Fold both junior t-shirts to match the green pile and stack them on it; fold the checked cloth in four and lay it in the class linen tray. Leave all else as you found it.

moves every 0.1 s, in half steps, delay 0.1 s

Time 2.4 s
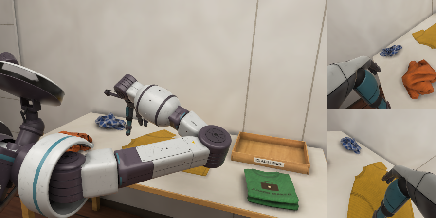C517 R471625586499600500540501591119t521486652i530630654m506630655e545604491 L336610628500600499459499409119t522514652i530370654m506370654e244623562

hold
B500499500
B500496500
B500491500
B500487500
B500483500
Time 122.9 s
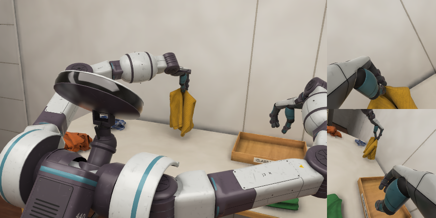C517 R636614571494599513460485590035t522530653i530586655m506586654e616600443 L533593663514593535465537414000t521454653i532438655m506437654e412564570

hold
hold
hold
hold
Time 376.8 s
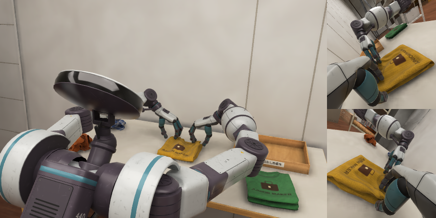C517 R554660627490599511411486544038t521529653i530587654m506588655e582619503 L515660646515599500407514533038t521471653i530413654m506412654e406614579

R500522500 L500520500
R500514500 L500512500
hold
hold
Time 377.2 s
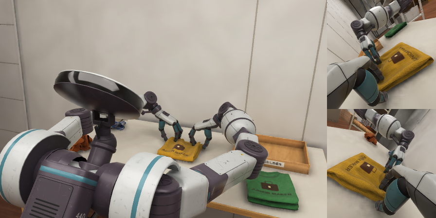C517 R554663627490599511411486544038t521529653i530587654m506588655e582621503 L515663646515599500407514533038t521471653i530413654m506412654e406616579

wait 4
L500502500
R500504500 L500504500
R501506502 L502506499
R501506502i500499500 L502506499
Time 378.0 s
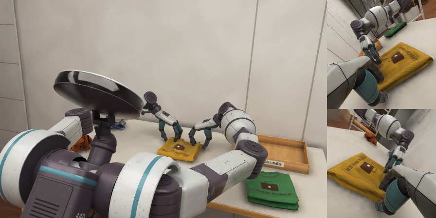C517 R554663627490599511411486544038t521529653i530587654m506588655e582621503 L515663646515599500407514533038t521471653i530413654m506412654e406616579

R498506501 L501506502
R498506501 L501506502
R500506500 L502506499
R501506502
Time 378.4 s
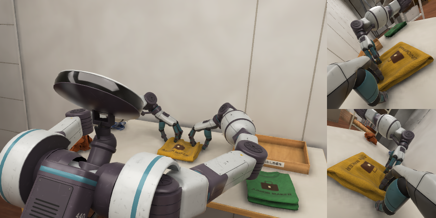C517 R554664627490599511411486544037t521529653i530586654m506587654e582622503 L515664646515599500407514533038t521471653i530413654m506412654e407617579

Ri500501500 L500506500
Rt500499500
R498508501 L501506502m499501500
Ri500500501
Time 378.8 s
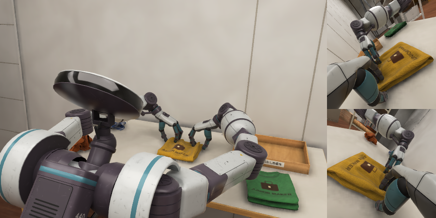C517 R554664627490599511411487544037t522529653i530587654m506587654e582622503 L515664645515599501407514533038t521471653i530413654m506412654e407617579

Rm500499500
R501508502
Lm500500501
Lt501501501i500500501
R499508503t500503500i500494499m500497500 L503506501t500497500i500503500m501503500
R497508503t500504500i500492499m500495500 L504506500t500496500i500505500m501506499
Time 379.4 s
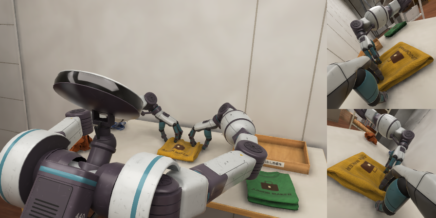C517 R554664627491599511411487544037t521529653i530586655m506587654e582622503 L515664646515599501407514533037t521471653i530413655m505413655e407617579

R493508505 L507508497t500494500i500506500m500506500
R493506505t500504500i500494500m500495500 L507506497i500505500m500505500
R493506505t500504500i500495500m500496500 L508506499t500496500i500506500m500505500
R493508505t500504500i500495500m500496500 L508506499t500496500i500506500m500506500
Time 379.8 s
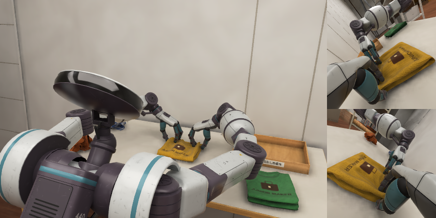C517 R552664628490599511411487544026t521533653i530579655m506580654e581622504 L516664645515599500407514533026t521466653i530419655m506420655e407617579

R493508503t500504500i500494500m500496500 L507506497t500495500i500506500m500505500
R493506503t500504500i500495500m500496501 L507506497t500495500i500506500m500505500
R491508506t500505500i500494500m500496501 L507508497t500495500i500506500m500506500
R491508506t500505500i500494500m500496501 L507508497t500494500i500507500
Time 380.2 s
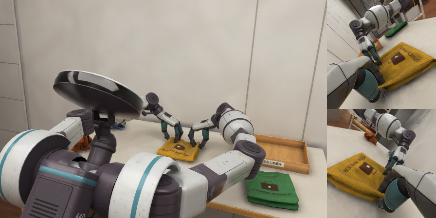C517 R551664629490599511411486544016t521537653i530573655m506575654e581622504 L518664644515599500407514533015t521462654i529426655m506426655e408617579

Rt500505500i500494500m500495500 L506508500t500494500i500507500m500506500
R497508503t500506500i500494500m500495500 L504508500t500493499i500507499m500506499
Rt500506500i500493500m500495500 Lt500493499i500508499m500506499
Rt500507500i500493499m500495500 Lt500493499i500508499m500506500
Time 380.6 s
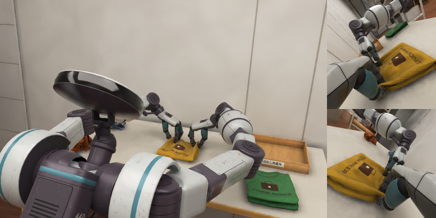C517 R550664629490599511411486544007t521541654i530567655m506569655e580622505 L519664644515599500407514533004t521457654i529432655m506433655e409617579

Rt500503499m500494500 Lt500496500i500502499m500505500
Ri500496499m500494499 Lt500498500m500506500
Rt501507499i500496499m500498499 Lt501489497i500509497m500503498
R503510501t501515497i500492497m500497498 Lt502482494i500515495m501505496
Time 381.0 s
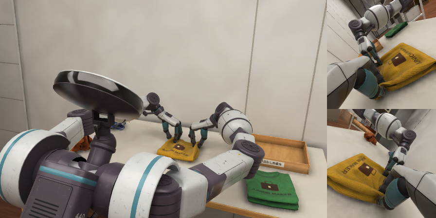C517 R550664629490599511411486544004t521540654i530563655m506565655e580622505 L519664644515599500407514533002t521457655i529433655m505436656e409617579

Rt502522494i499488495m500495497 Lt502476492i499518494m501507496
Rt503525491i499484493m501493496 Lm501507496
Ri499484494
L499508503t503476492i500516494
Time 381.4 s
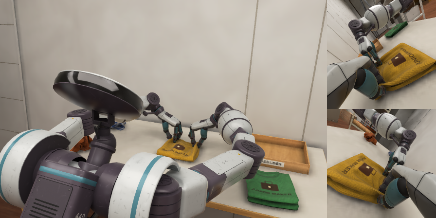C517 R550664629490599511411486544000t521544654i530564655m506565655e580622505 L519664644515599500407514533000t521456654i528435655m506436655e409617579

hold
Rt502523492
Li500516494
hold
R500506500 L501506502m500507497
R500498500500500500500 L501498502502500499500
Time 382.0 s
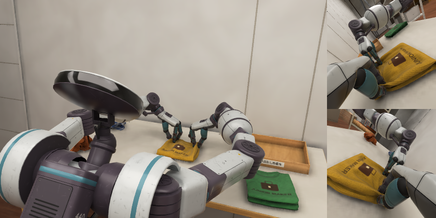C517 R550664629490599511411486544000t521543654i531562655m506565654e580622505 L519664644515599500407514533000t521457654i530437655m506436654e409617579

R502488499502500499500 L500486500504500499500
R501476497506500498500 L497474497506500498500i499516494
R498466494507500497500 L496466495506500498500
R495462493507500497500 L498462494506500498500
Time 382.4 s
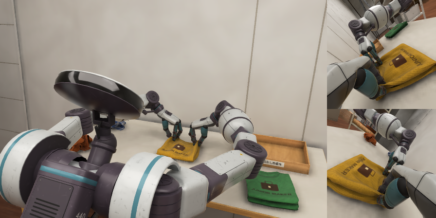C517 R550660629491599514411486544000t521543654i531562655m506565654e582621503 L519660644516599503407514534000t521457654i529437655m505437655e406616579

R497462493507500495500 L498462494507500497500
R497464493507500495500 L496464491509500496500e470478501
R496466489509500496500 L494466490509500496500
R494466485509500496500e524484475 L493466488511500496500
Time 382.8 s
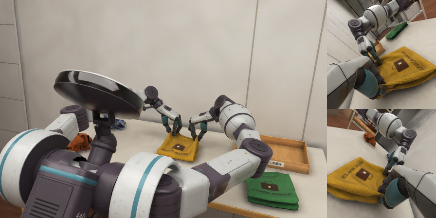C517 R549652628495598519411487543000t521543654i531562655m506565654e585618500 L518652642518598509407514534000t521457654i529437655m505437655e401612579

R494468485509500496500 L493468483511500496500
R495472487509500496500 L494470485509500496500
R494478490507500497500 L496478489507500497500
R498490494504500499500
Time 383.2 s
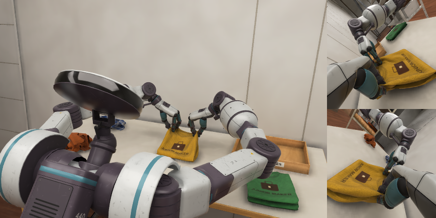C517 R548645625498596526411486543000t521543654i531562655m506565654e590616495 L517645640520596517407513535000t521457654i529437655m505437655e394609579

hold
L501502502
hold
hold
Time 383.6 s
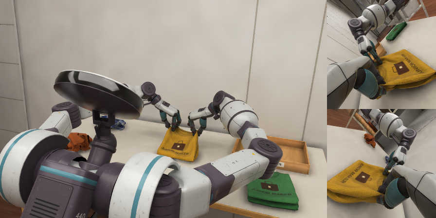C517 R548645625498596527411486543000t521543654i531562655m506565654e591616494 L517645640521596518407513535000t521457654i529437655m505437655e392609579

hold
hold
R499492496502500499500 L499494496502500499500
R495484493504500499500 L496484491504500499500
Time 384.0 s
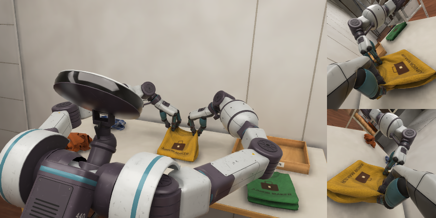C517 R548645624498596527411486542000t521543654i531562655m506565654e591616494 L517645639521596518407514535000t521457654i529437655m505437655e392609579

R492472486507500495500 L492472486506500498500
R490464480509498494500 L490464480507500497500e473480498
R490460474509498496500 L488458477509500496500e466476496
R487460473507500497500e521480472 L489456472509502496500e465478494
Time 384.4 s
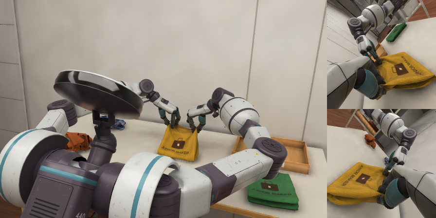C517 R546638621501595532410487541000t521543654i531562655m506565654e594614491 L515638636523595523408513536000t521457654i529437655m505437655e388607578

R489458472507500495500 L486462471507502497500
R487458473509500494500 L486460471507500497500
R485462469509500496500 L486462471507500497500
R485462469507500497500 L487462468509500496500
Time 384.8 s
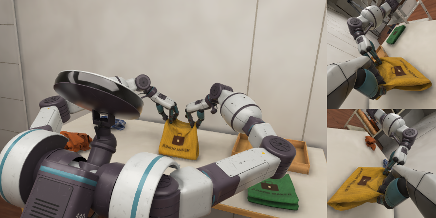C517 R544629616505592538410487541000t521543654i531562655m506565654e598610485 L512629630525592529408513537000t521457654i529437655m505437655e380602577

R486464465507498497500 L484464465509500496500
R483466464507498497500e518482469 L483466464507500497500e463480489
R482468462507500497500 L483466464507500497500e465476488
R482466462507500497500 L482466462507502497500
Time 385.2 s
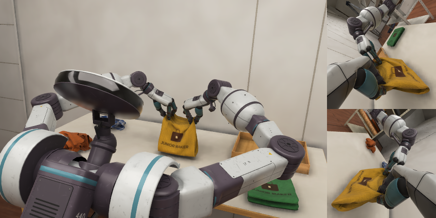C517 R540621608507590544409487540000t521544654i531562655m506565654e602607479 L509621623527590535408513538000t521457654i529437655m505437655e372599575

R483468464505500496500 L483468464506502498500
R485468467503500497500 L485470467504500499500
R488466470 L487466468
R494464470500498500500 L491464467
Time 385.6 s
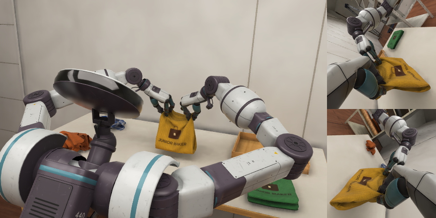C517 R537614601509587548409488539000t521544654i531562655m506565654e605603473 L506614615529587539409512539000t521457654i529437655m505437655e366596573

R499464470 L497462467500498500500
R503464471501498502500e505494491 L502464467e496472495
R509464468500496500500e509484479 L507464465498498501500
R515464468500496500500 L512464465498496501500
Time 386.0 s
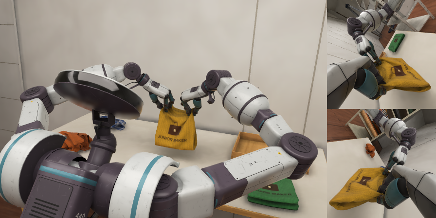C517 R537606594508587548408488538000t521544654i531562655m506565654e607601470 L506606608528587540408512538000t521457654i529437655m505437655e364591571

R516460470500496500500 L514464464500496500500
R516474474498496501500 L513472469500496500500
R515478483498496501500 L511476480
R511486489 L507486486500498500500
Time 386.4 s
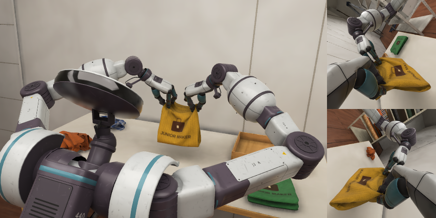C517 R540599588507587549407488535000t521544654i531562655m506565654e609598465 L509599601527587540407513535000t521457654i529437655m505437655e365585571

R504492494 L503492492
hold
hold
hold
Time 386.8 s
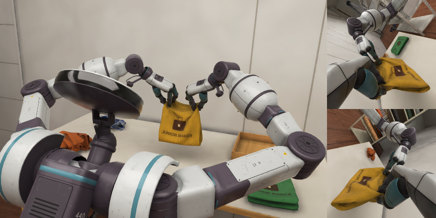C517 R541597587506587548407488535000t521544654i531562655m506565654e609598464 L509597600527587541407512534000t521457654i529437655m505437655e366584570

hold
hold
hold
R500498500 L500500500
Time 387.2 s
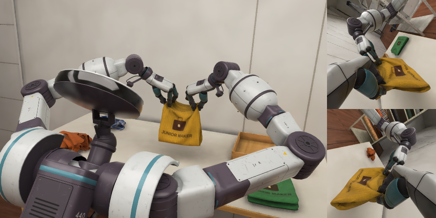C517 R541597587506588548407488535000t521544654i531562655m506565654e609598464 L509597600527587541407513534000t521457654i529437655m505437655e366584571

hold
hold
hold
hold
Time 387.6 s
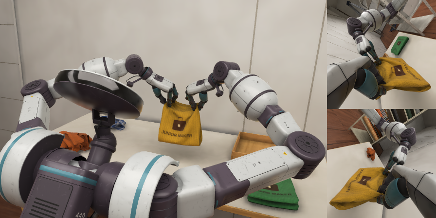C517 R541597587506588548407488535000t521544654i531562655m506565654e609598464 L509597600527587541407513534000t521457654i529437655m505437655e366584571

hold
hold
hold
hold
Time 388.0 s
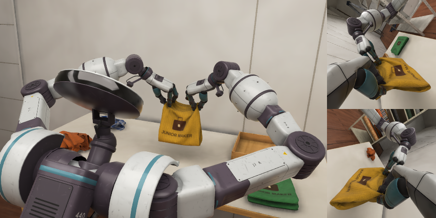C517 R541597587506588548407488535000t521544654i531562655m506565654e609598464 L509597600527587541407513534000t521457654i529437655m505437655e366584571

hold
B499498500
B498494500
B496489500
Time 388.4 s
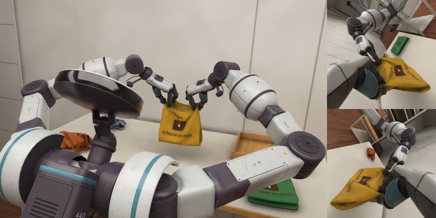C517 R541597587506588548407488535000t521544654i531562655m506565654e609598464 L509597600527587541407513534000t521457654i529437655m505437655e366584570

B494484500
B493481500
B492478500
B491474500
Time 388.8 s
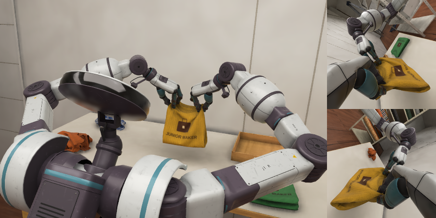C517 R547597581506588548407488535000t521544654i531562655m506565654e614598459 L515597594527587541407513534000t521457654i529437655m505437655e371584566

B489471500
B488468500
B488466500
B487465500
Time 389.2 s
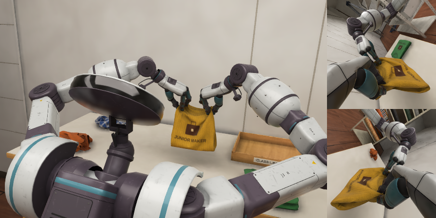C517 R557597572506588548407488535000t521544654i531562655m506565654e623598450 L525597584527587541407513534000t521457654i529437655m505437655e380584557

B486464500
B486462500
B486462501
B486462500
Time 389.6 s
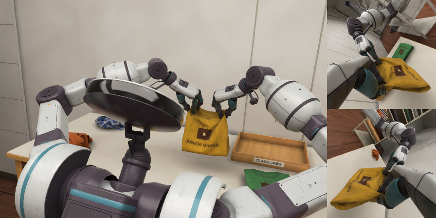C517 R569597560506588548407488535000t521544654i531562655m506565654e636598438 L537597573527587541407513534000t521457654i529437655m505437655e393584545

B487463500
B487464500
B487466500
L500500500 B488468500
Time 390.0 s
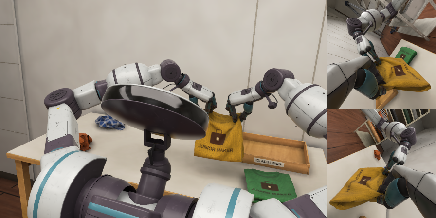C517 R582597548506588548407488535000t521544654i531562655m506565654e648598426 L550597561527587541407513534000t521457654i529437655m505437655e405584533

B489470500
B490473500
B492476500
B493480500
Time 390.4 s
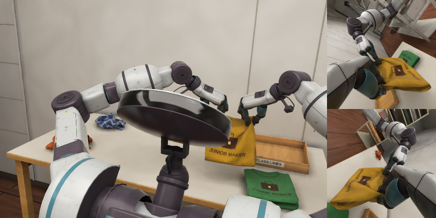C517 R592597538506587548407488535000t521544654i531562655m506565654e658598417 L560597551527587541407512534000t521457654i529437655m505437655e415584523

B494484500
B495488500
B497492500
B499496500
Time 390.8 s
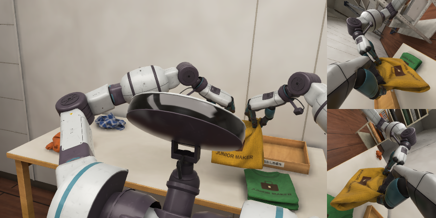C517 R597597534506587548407488534000t521544654i531562655m506565654e664598411 L565597546527587541407512534000t521457654i529437655m505437655e421584518

hold
hold
hold
hold
